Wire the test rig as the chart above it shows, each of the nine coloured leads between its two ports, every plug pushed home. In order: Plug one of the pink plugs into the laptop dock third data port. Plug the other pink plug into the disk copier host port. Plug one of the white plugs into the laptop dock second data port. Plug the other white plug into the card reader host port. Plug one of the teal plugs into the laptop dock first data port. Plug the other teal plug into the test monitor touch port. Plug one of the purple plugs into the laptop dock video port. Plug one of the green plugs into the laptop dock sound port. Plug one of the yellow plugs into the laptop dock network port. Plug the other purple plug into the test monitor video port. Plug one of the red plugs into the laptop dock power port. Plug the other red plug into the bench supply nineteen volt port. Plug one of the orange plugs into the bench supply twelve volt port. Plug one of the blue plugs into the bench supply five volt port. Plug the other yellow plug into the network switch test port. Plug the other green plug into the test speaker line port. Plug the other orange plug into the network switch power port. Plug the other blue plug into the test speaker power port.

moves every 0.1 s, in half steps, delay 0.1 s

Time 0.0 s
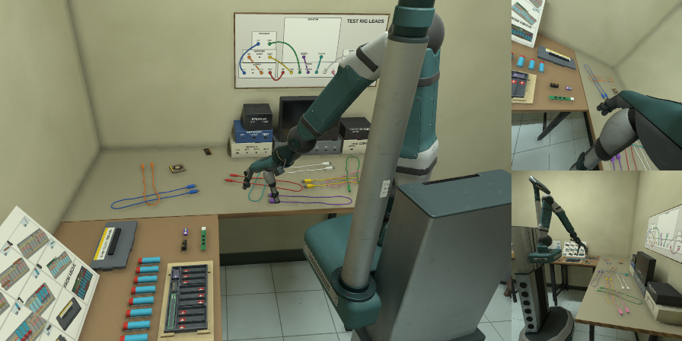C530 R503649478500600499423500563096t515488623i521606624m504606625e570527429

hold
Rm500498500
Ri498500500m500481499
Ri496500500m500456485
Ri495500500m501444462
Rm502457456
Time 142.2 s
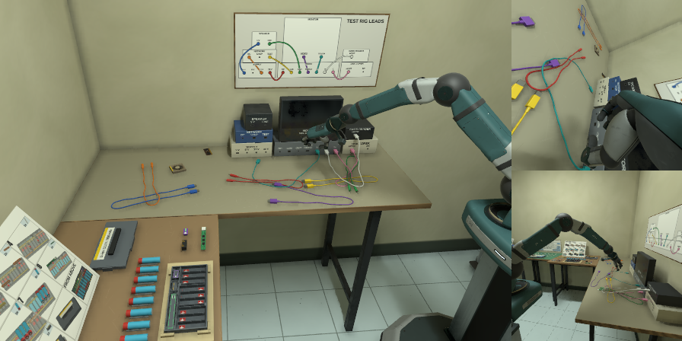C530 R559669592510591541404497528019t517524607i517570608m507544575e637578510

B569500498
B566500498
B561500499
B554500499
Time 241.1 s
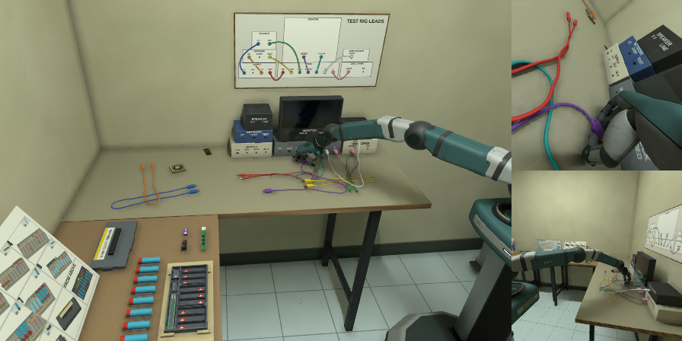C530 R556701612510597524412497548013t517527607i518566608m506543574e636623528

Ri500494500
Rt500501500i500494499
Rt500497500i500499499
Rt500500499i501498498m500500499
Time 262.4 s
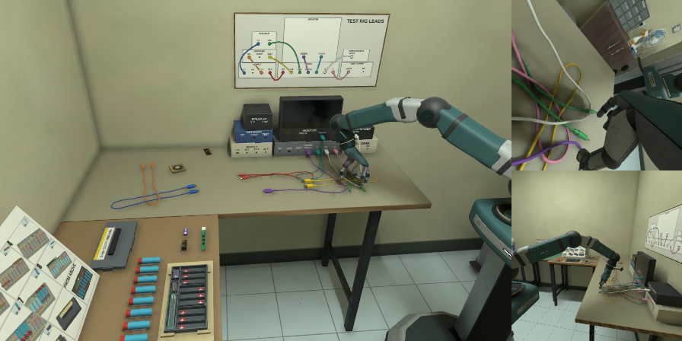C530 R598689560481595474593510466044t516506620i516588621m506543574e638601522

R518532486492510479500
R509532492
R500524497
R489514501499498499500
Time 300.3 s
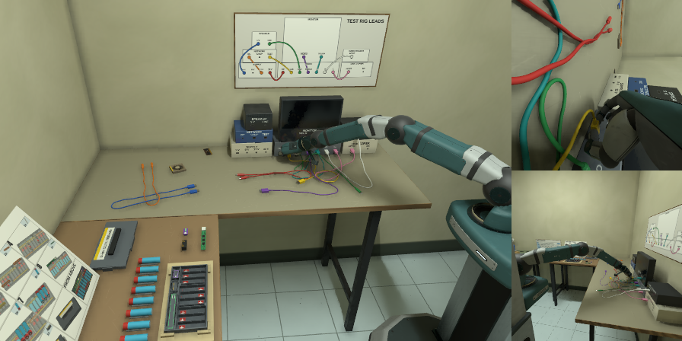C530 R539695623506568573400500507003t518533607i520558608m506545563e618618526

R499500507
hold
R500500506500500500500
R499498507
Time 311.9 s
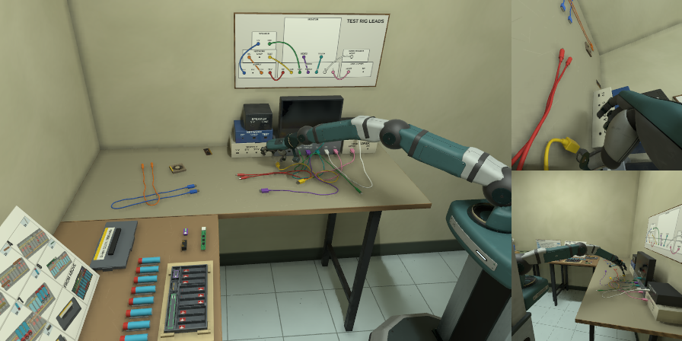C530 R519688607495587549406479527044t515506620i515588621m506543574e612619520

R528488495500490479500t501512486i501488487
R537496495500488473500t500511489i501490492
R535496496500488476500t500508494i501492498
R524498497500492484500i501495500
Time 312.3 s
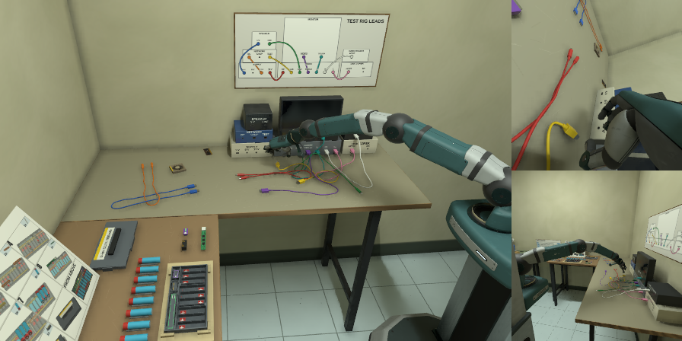C530 R525686606504587549403492521025t516519607i516573608m506543574e613614520

R510496501i501495500
hold
Rt501501500
Rt501503500
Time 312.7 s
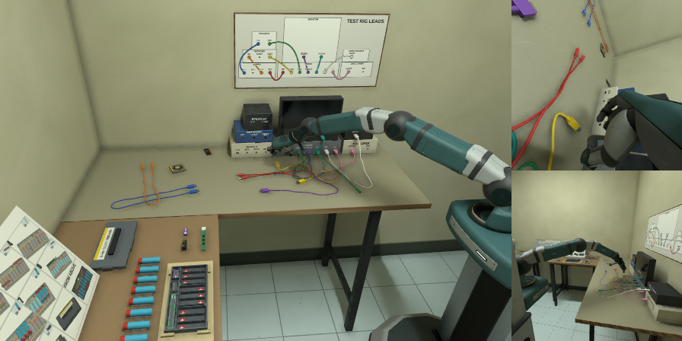C530 R527686606507586550402497519018t516523606i518568608m506543574e614612520

R494508498500498497500t501503500i500496500
R484522494500494494500t500504500
R475534492501490493500t500504500
R474538490501490493500t500504500i500498500
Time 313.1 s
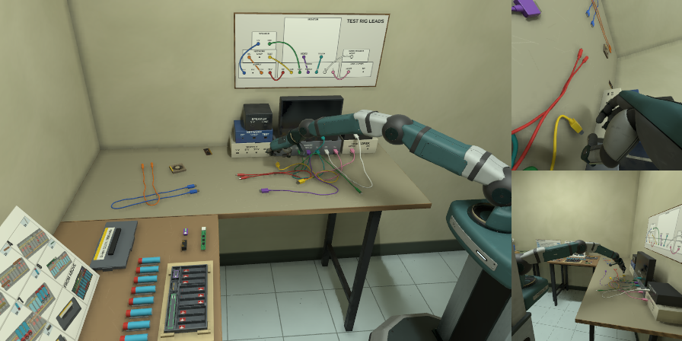C530 R526688606508586550401500516013t517526606i518564608m506543574e613615520

R480534493501492496500t500503500
R490528496t500499500
R500520500t501502499i501496499m500500499
R507512501500500500500t500500499i500499500m500500501
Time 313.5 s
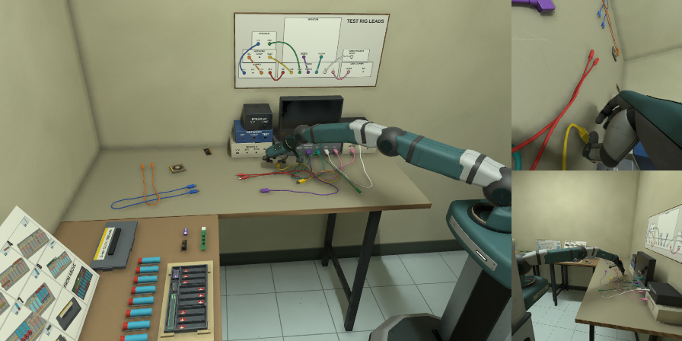C530 R522695605508586551401503512009t517529606i518563608m506543574e611626520

R510506501t501503499i501497499m500500499
R511508502500502500500t500501501i499502500m500500501
R511510502
R510512501
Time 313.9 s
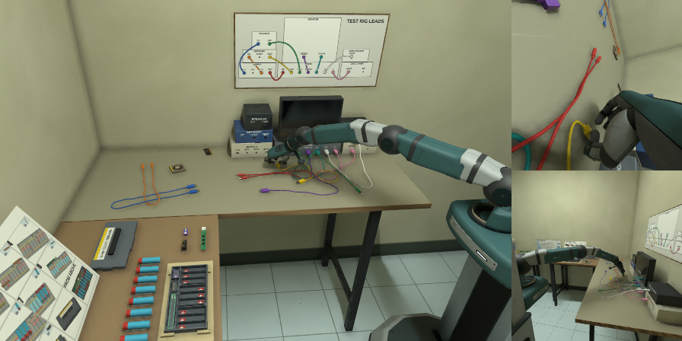C530 R524696605509586551401502513006t517532605i518562607m506543574e611624521

R506508502t501499502
R504502501
hold
hold
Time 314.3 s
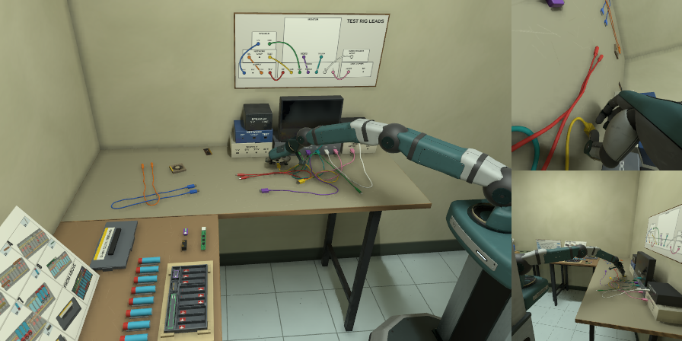C530 R526697605509586551401503513006t517532606i518563607m506543574e612623521

R501502499t500500501i500498500
R503500497t500502500
R504500498t501505498i501495498m500500497
R504498498t501508497i501493497
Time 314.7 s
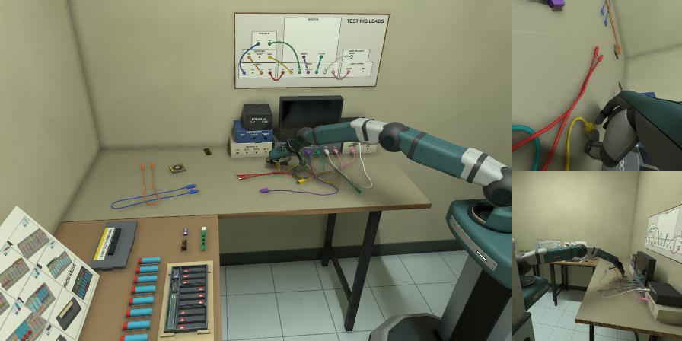C530 R526697605509586551401503513004t517533606i518562608m506543574e612622521

R503498500t501506497m500500497
R503500500t500496502i500502502m500500502
R504504501i499504503
R501504501t500492503i499506503
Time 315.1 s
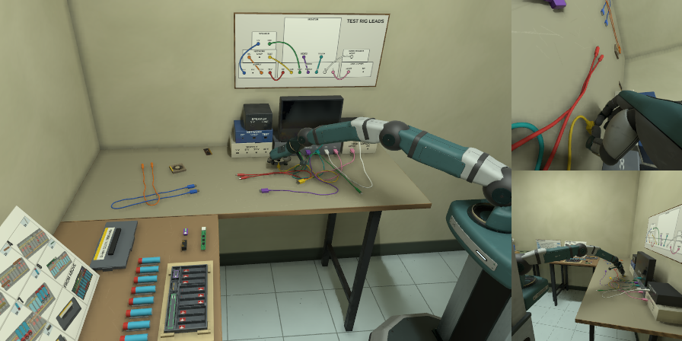C530 R527697605509586551401503513000t518537605i519558606m506543572e612621521

R500506500t500495501i499505501
R500510500t500498500i499505501
hold
R501512501i499503502
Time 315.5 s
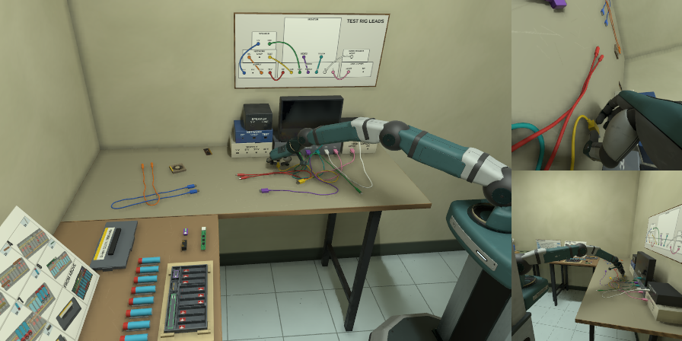C530 R527697605509585551401502513007t518531606i518563606m506543574e612620521

R503512503
R503514503i500500502
Ri500498500
R501502499500500500500
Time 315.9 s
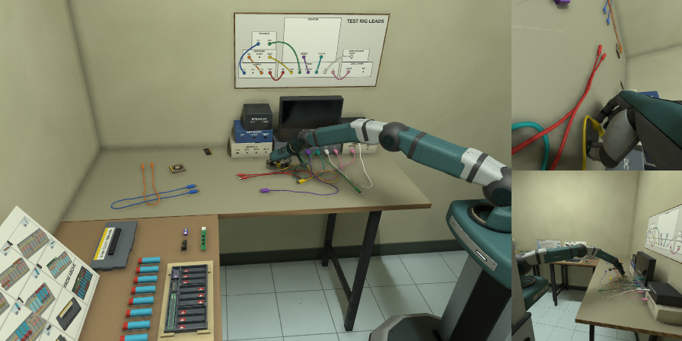C530 R527700605509586551401503513008t518531606i517565609m506543574e612622521

R500500500i500498499
hold
hold
hold
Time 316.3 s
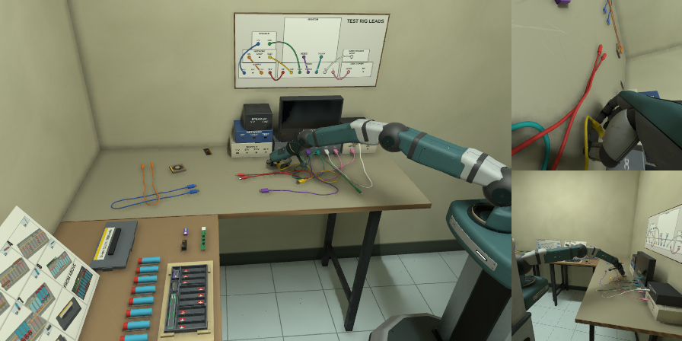C530 R527700605509586551401503513007t518531606i518563608m506543574e612622521

Ri500499500
hold
R500500497
hold
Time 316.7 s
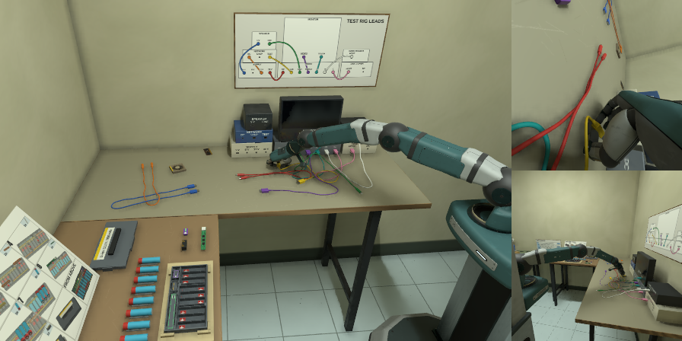C530 R527700605509586551401503513007t518531606i518563608m506543574e612622521

hold
hold
Rt500497500i500503500
hold
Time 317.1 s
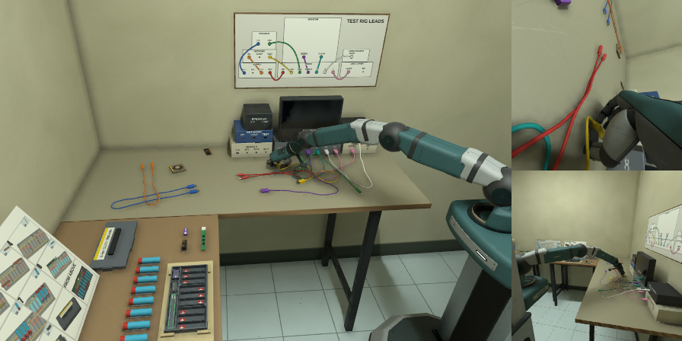C530 R527700605509586551401503513007t518531606i518563608m506543574e612622521

hold
hold
R500490500
R500472500
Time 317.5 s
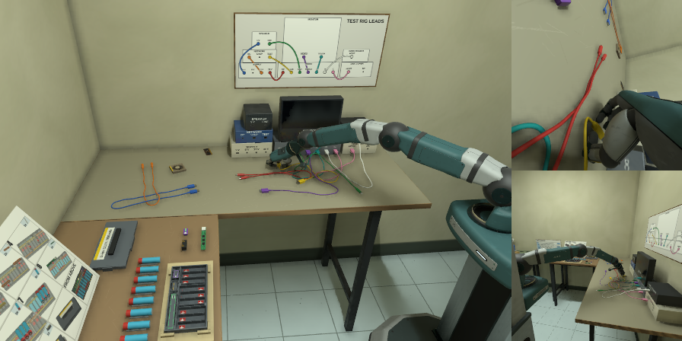C530 R527700605509586551401503513011t518529606i518566608m506543574e612622521

R494460500500502506500t500505500i500495500
R486460501501506511500
R484474500502506513500i501495500
Ri501494500
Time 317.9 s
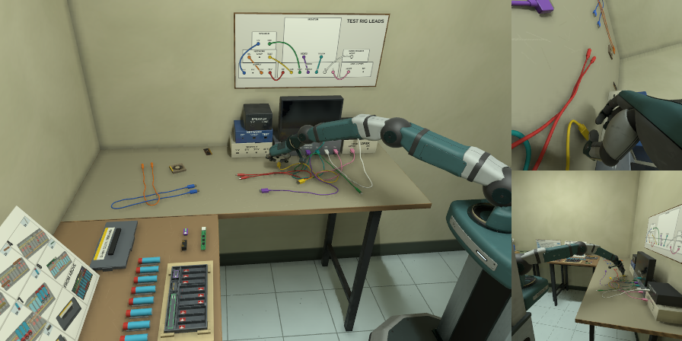C530 R525692605506586551401498516005t518532606i518562608m506543574e612618520

Ri501495500
R500500500t500497500i501495500
Rt500496500i501494500
hold
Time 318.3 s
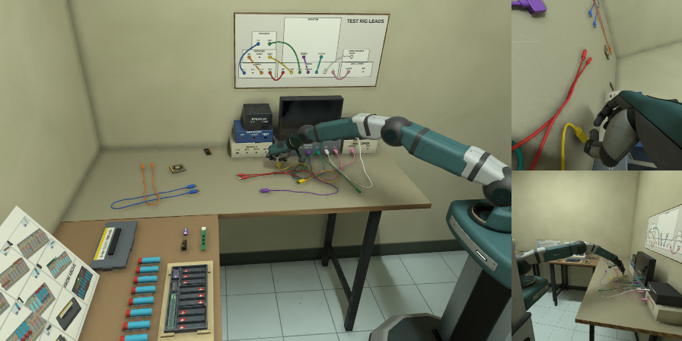C530 R524692605505586552401496516002t518532606i519556608m506543574e612616520

Rt500501500i500499499
Rt500506499i500498498m500500498
Rt500505500i500498499m500500501
Rt500505500i500498500
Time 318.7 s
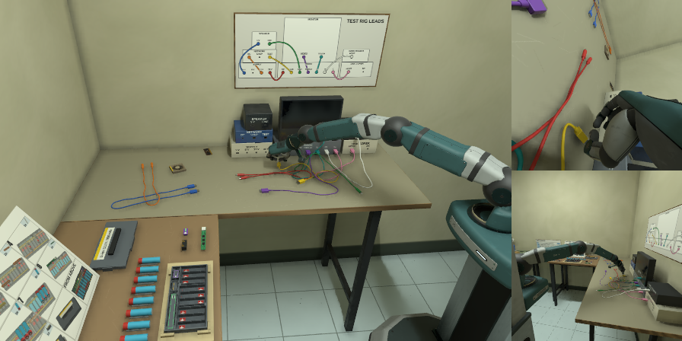C530 R524692605505585552401496516000t518534606i519552607m506543573e612616520

Rt500504501
R503506500t500504500
R506514500t500504500
R506514502t500505499
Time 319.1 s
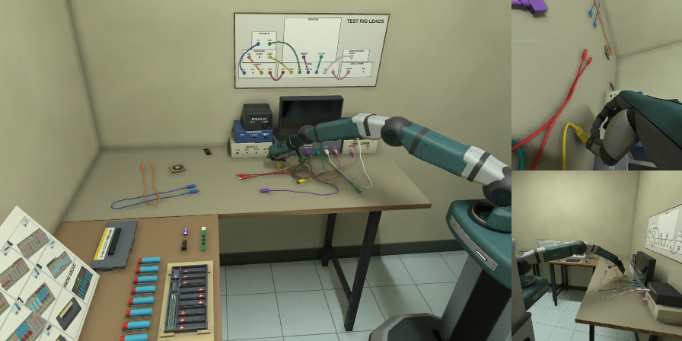C530 R525692605505585552401496516000t518538607i519551608m506543575e612616520

Rt500501499
Rt500502499i500497499m500500498
Rm500500497
Rt500502499m500500497
R500506497m500500497
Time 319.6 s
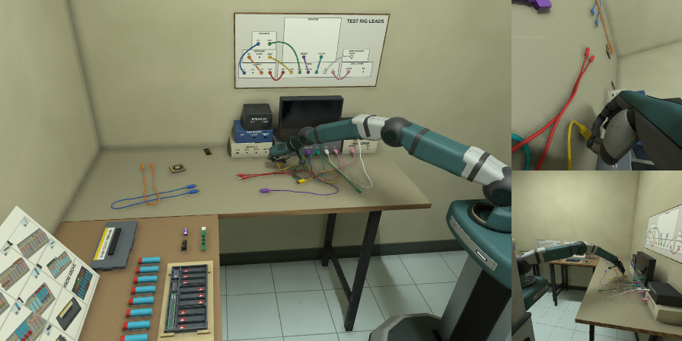C530 R525694605505585552401496516000t517539607i519551608m507543573e612617520

R500512497m500500497
R504512498
R507508501500502500500m500501498
R511506502t501504498i501496498m500501498
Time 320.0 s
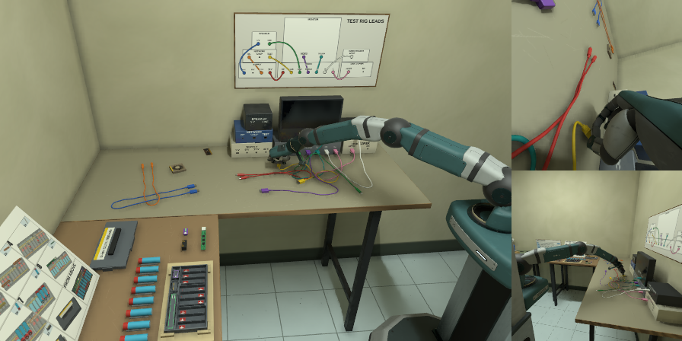C530 R525695605505585552401496516000t517540606i519551608m507543570e612618520

R511508502t501503498i501497498
R511512502500502500500t501507496i501494496m500500498
R510510501t500501499i500499499m500500497
Rm500500498
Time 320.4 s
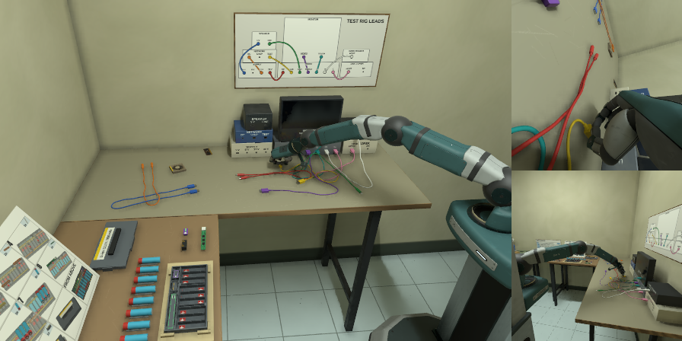C530 R527697605505586551402496517000t517540606i519550607m507544568e613616521

Rm499500500
Ri500499500m500500502
Rt501505497i501496498
Rt502511494i502491495m500500501
Rt503514492i503488492m500500498
R500500500m500500497
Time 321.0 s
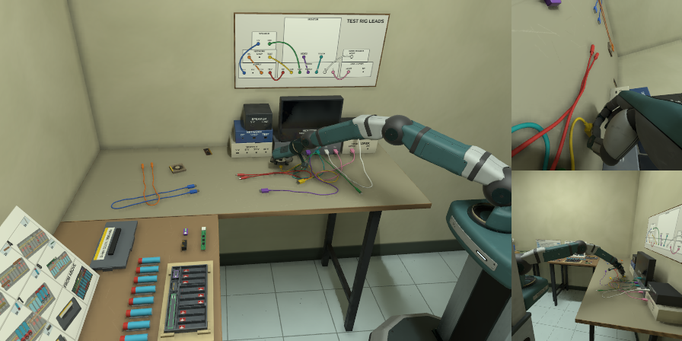C530 R528697605505586552402495518000t517540605i520550607m507544567e613616521

R501498499t502514492
R500496497m500500498
R500496500t502510494i502492494m500500501
R501498501t501501498i500501498m500498503
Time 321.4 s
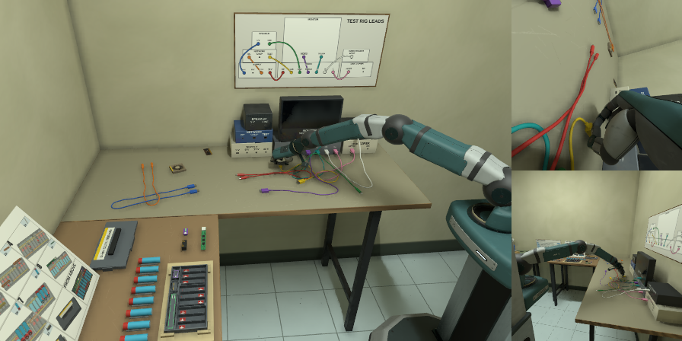C530 R528697605505586551402495518000t517541606i519550607m507544564e613615521

Rt500493500i499510501m500499508
R503498500t500491501i499511502m500500505
Ri499509502m500500504
Rt500496501m500500502
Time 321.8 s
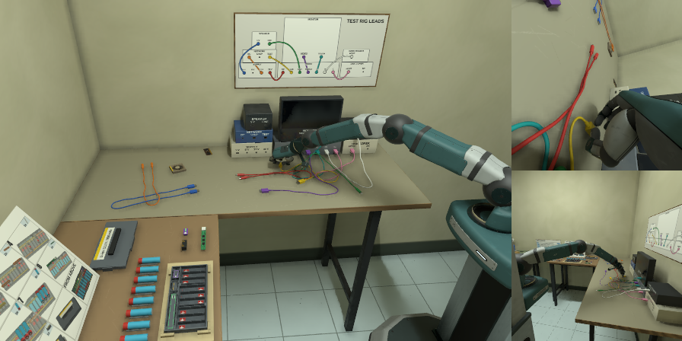C530 R529696605505586552402495518002t517534606i519559608m507543571e613615521

Rm499500504
hold
hold
R496490502t501501500
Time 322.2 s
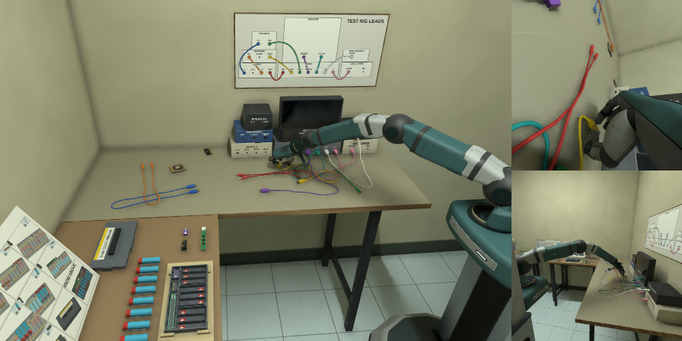C530 R529696605505586552402496518005t517532606i518562608m506543574e613614521

R493482502500498497500
R489486501501490487500t500501500
R486496501501482477500
R484502500503478473500
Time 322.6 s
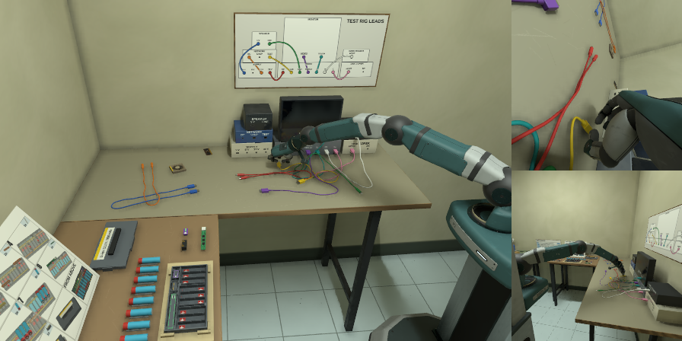C530 R527694605508585552401501513005t518533606i518562608m506543575e613616520

R486502498503478476500
R491504498502486483500
R497508500499494492500
R501510501500498497500
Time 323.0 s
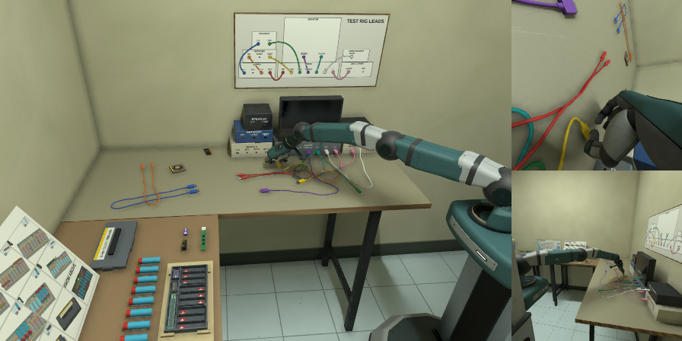C530 R525695605514583554401516501005t517533606i518562608m506543575e611630521

R504508501
R507506501
R509504502500502500500
R510502501
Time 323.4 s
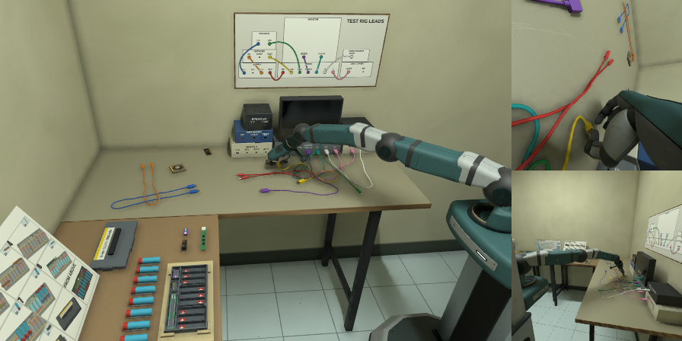C530 R526696605514583554401517500005t517533606i518562608m506543575e611631521

R510504501
R508506499
R507508501
hold
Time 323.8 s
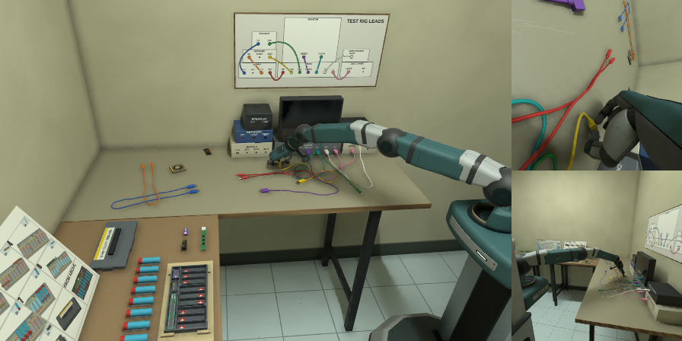C530 R528697605515583554401517501005t517533606i518562608m506543575e611627521

R503500500
hold
hold
hold
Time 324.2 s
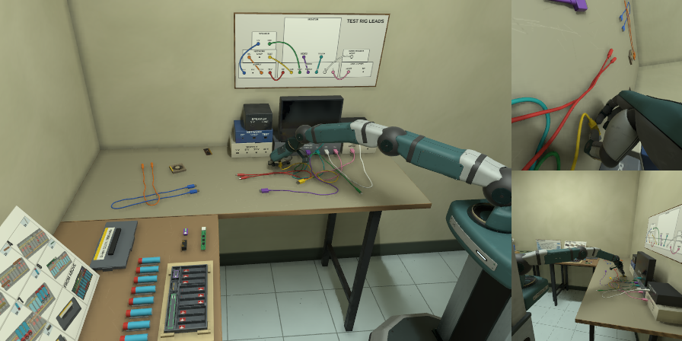C530 R528698605515583554401517501005t517533606i518562608m506543575e612626521

R500502500499504504500
R501502501501506508500
R504502501501508511500
R506504500501510511500
